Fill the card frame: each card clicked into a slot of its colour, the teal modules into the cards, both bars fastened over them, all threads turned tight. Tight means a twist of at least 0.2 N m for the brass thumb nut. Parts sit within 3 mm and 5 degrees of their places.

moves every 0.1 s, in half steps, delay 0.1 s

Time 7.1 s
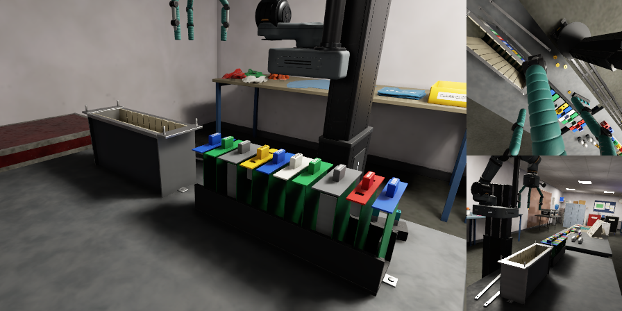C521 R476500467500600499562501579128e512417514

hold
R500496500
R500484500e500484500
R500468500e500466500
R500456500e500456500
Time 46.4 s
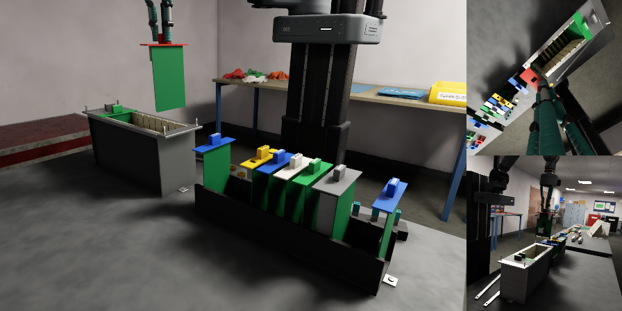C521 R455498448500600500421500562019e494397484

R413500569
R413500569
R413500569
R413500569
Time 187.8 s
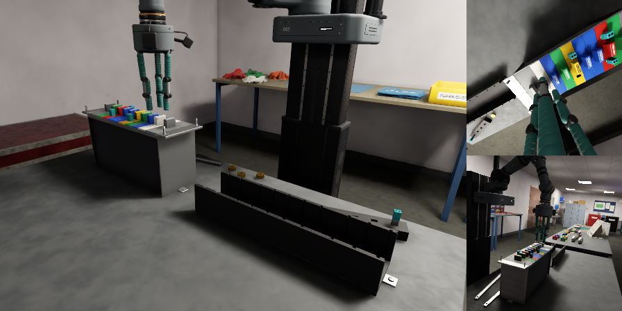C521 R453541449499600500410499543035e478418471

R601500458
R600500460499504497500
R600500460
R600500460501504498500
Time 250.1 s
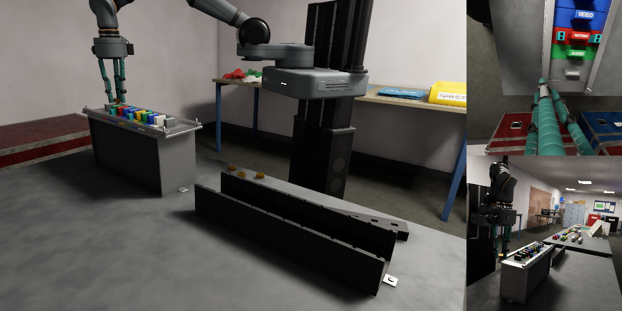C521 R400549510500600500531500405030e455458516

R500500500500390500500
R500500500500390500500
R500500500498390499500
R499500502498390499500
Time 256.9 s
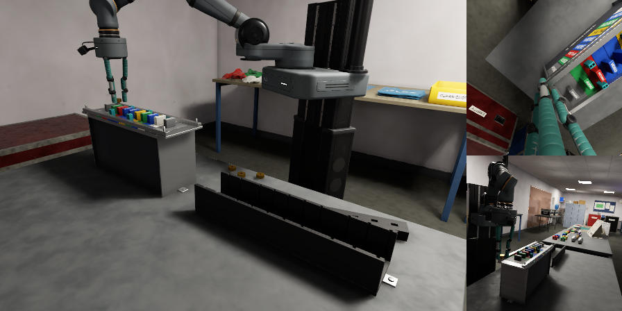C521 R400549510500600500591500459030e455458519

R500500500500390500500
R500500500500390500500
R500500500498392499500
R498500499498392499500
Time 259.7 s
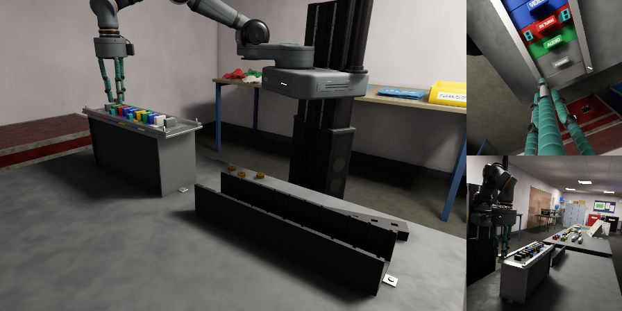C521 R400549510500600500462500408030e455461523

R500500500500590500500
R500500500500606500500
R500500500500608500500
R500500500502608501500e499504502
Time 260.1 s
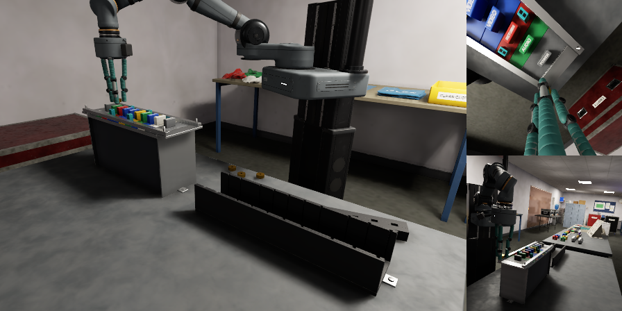C521 R400549510500600500413500451026e455461523

R500500500500610500500
R502500501500610500500
R502500501500610500496
R500500500500610500500
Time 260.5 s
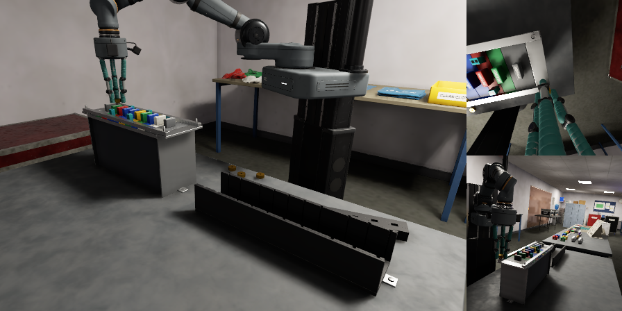C521 R399549510500600500405500531025e455461523

R502500501500610500500
R502500501500610500500
R502500501500610500500
R500500500500608500500
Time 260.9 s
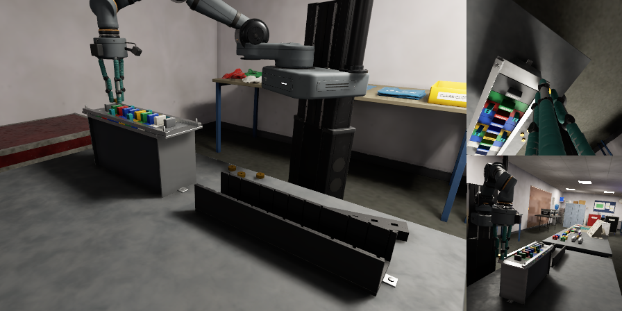C521 R399549510500600500459500591025e455460522

R500500500500610500500
R500500500502610501500
R500500500502610501500
R500498500500610500500
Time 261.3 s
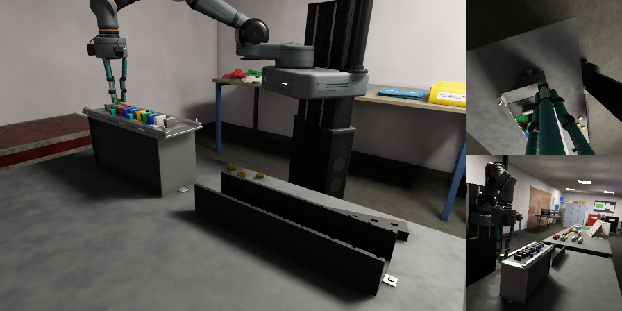C521 R399549510500600500540500592025e455459521

R500498500500610500500
R500498500502610501500
R501498498502608501500
R501498498502608501500
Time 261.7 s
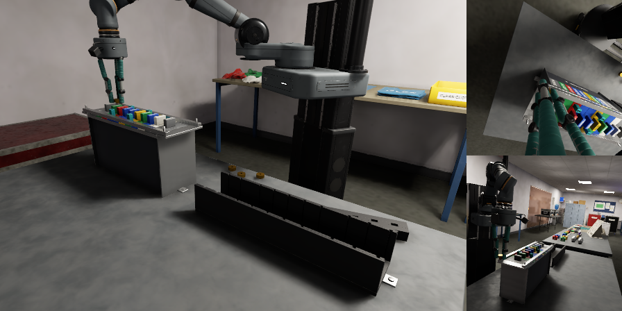C521 R399549510500600500595500531025e455458519

R500498500502610501500
R500498500500610500500
R500498500500610500500e501500498
R500498500502610501500
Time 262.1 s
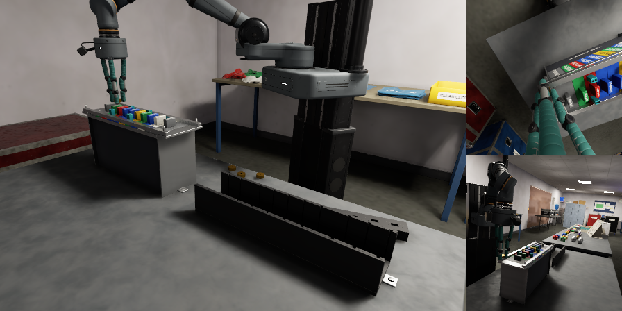C521 R399549510500600500592500460025e455458518

R502498501502610501500
R501498498502610501500
R501498498500602500510
R502498501500560500505
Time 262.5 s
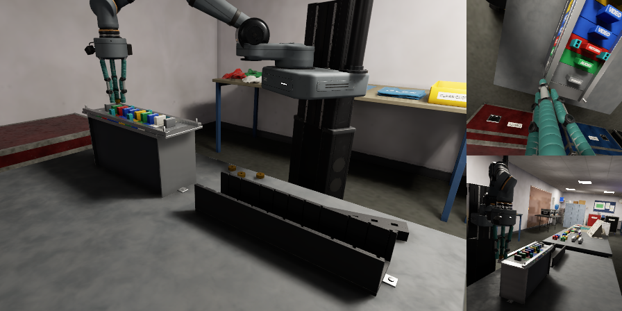C521 R399549510500600500523500403025e456458516

R502498501501510498500
R502500501501454498500
R500502500500410500500
R500502500500392500500
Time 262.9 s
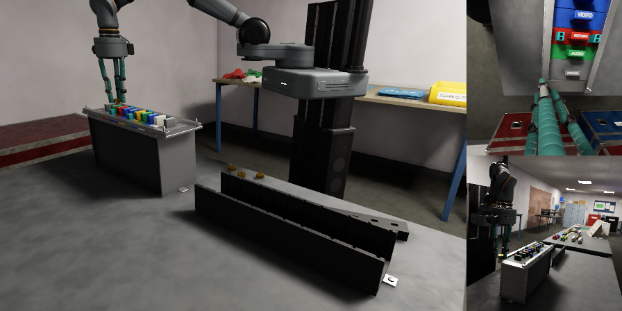C521 R400549510500600500530500405030e455458517

R500500500500390500500
R500500500498390499500
R500500500498390499500
R500500500498392499500
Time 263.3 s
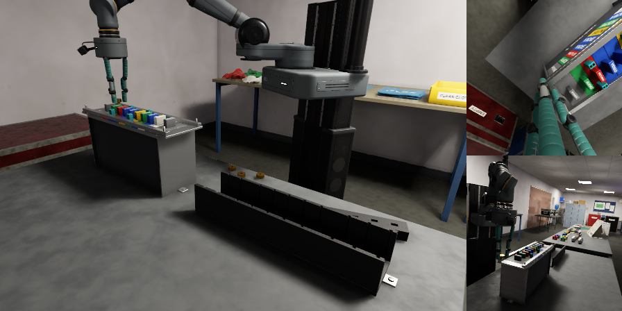C521 R400549510500600500586500450030e455458518

R500500500500390500500
R500500500500390500500
R498500499498390499500
R499500502498390499500e499508515
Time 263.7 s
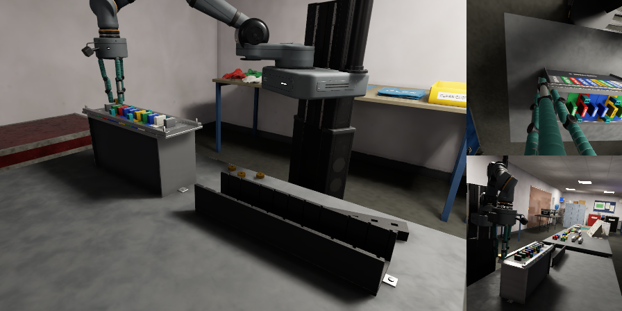C521 R400549510500600500595500530030e455458519

R500500500498390499500
R502500501498392499500
R500500500498392499500
R498500499500390500500
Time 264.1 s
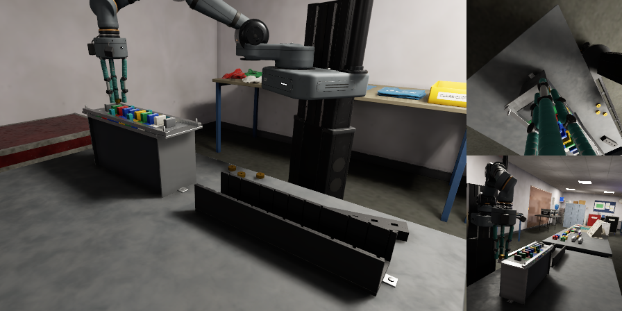C521 R400549510500600500542500591030e455459521

R500500500500390500500
R502500501500390500500
R500500500498390499500
R500500500499392497500
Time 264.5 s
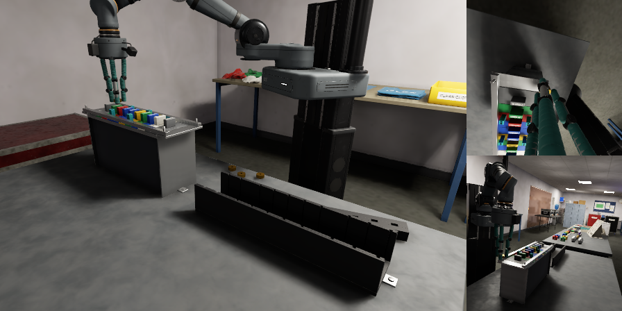C521 R400549510499600500461500592030e456459522

R500502500501392498500
R500500500500390500500
R500500500500390500500
R500500500498390499500
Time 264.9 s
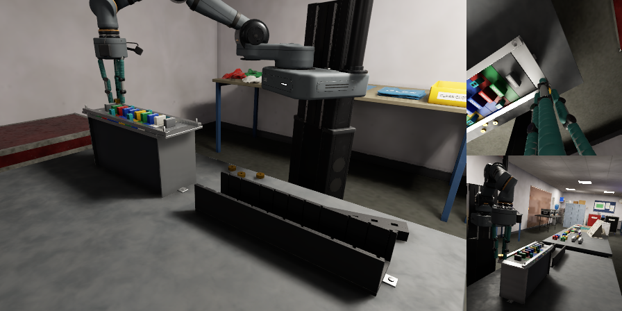C521 R400549510500600500403500523030e455460522

R500500500498390499500
R499500502500392500500
R500500500500390500500
R500500500500390500500
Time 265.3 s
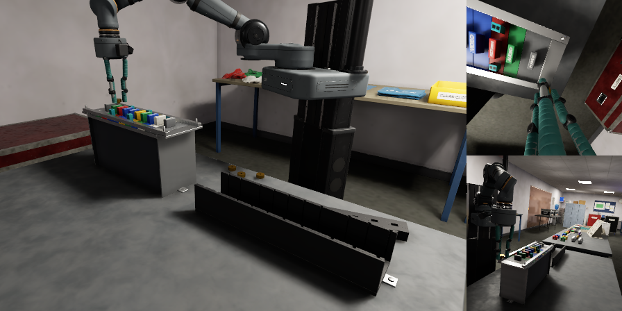C521 R400549510500600500417500444030e455461523

R500500500500398500500
R500500500500436500500
hold
hold
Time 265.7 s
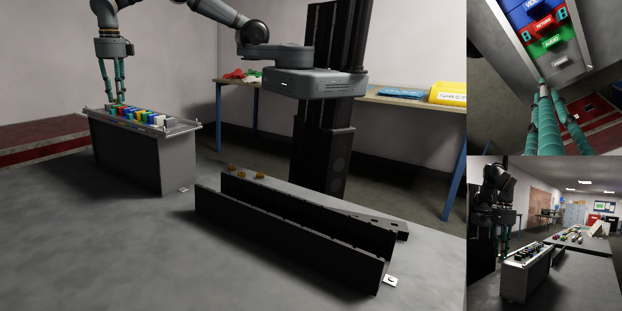C521 R400549510500600500463500407030e455461523

hold
R500500500500504500492
R500500500500512500500
R500500500500550500500e500504504
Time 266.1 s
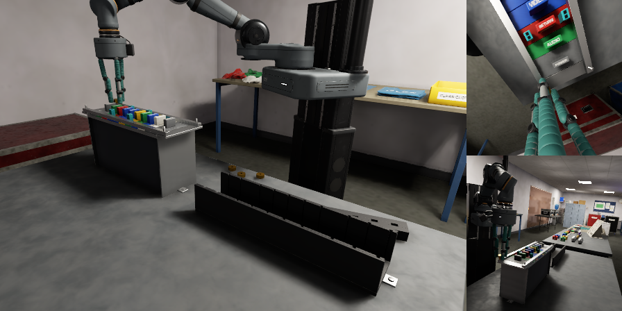C521 R400549510500600500463500407028e455461523

R500500500500590500500
R500500500500606500500
R500498500500610500496
R500498500500610500500
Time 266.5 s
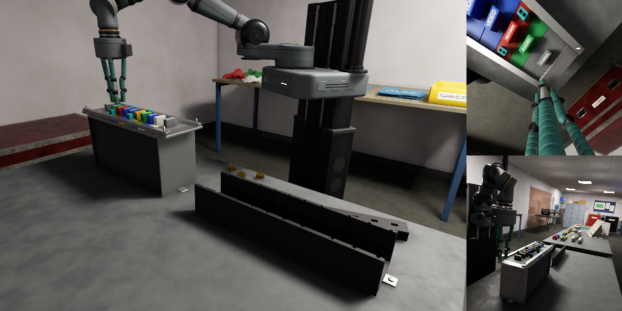C521 R399549510500600500413500450024e455461523

R500498500500610500500
R502498501500610500500
R500498500502608501500
R500498500502610501500
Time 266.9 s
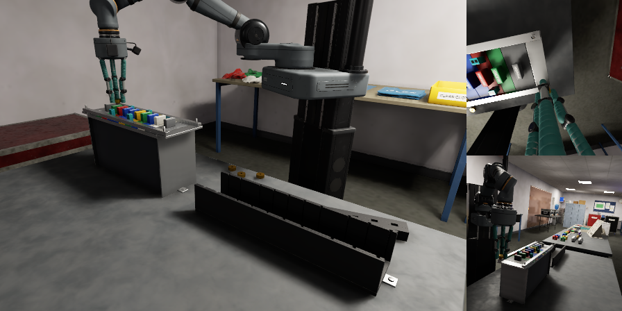C521 R399549510500600500402500521024e455460523

R500498500500610500500
R500498500500610500500e501502503
R502498501500610500500
R502498501500608500500
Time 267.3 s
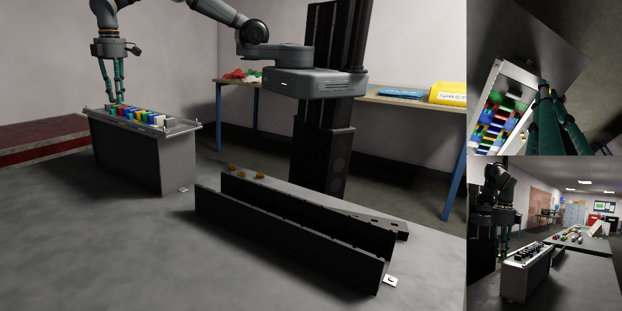C521 R399549510500600500459500591024e455460522

R500498500502610501500
R500498500502610501500
R500498500502610501500
R500498500502610501500
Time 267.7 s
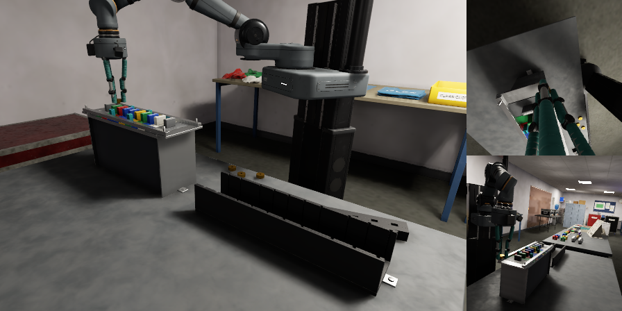C521 R399549510500600500540500592024e455460521

R500498500502610501500
R500498500502610501500
R500498500502610501500
R500498500502610501500
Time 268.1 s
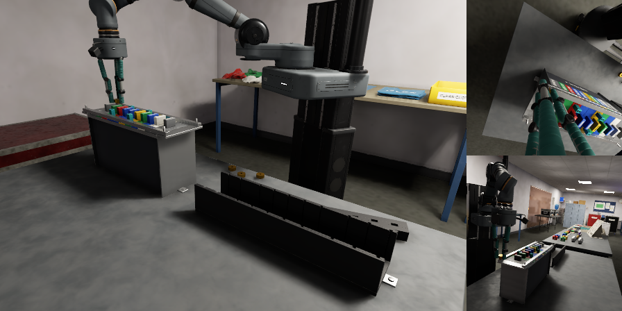C521 R399549510500600500591500541024e455459520

R500498500502608501500
R500498500502608501500
R500498500502610501500e503496499
R500498500502610501500
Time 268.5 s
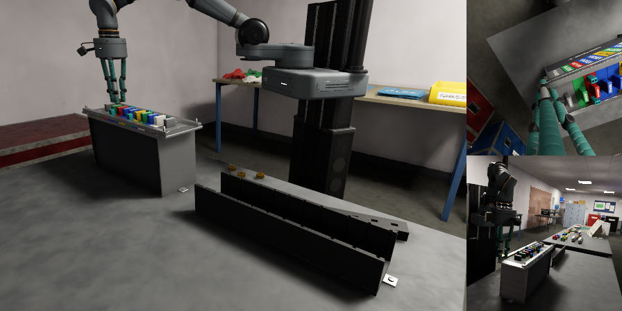C521 R399549510500600500592500461024e455458518

R502498501502610501500
R503498499502610501500
R501498498500602500510
R502498501500560500506
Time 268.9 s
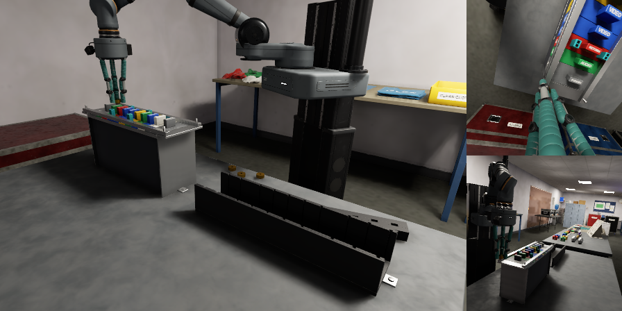C521 R399549510500600500532500405024e455458517

R502498501500510500500
R500500500500454500500
R500502500501410498500
R500502500501392498500
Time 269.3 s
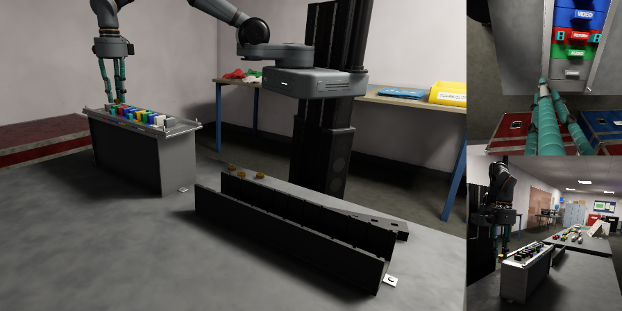C521 R400548510500600499521500402030e456458517

R500500500500390500500
R500498500497390501500
R500498500498390499500
R500500500500390500500
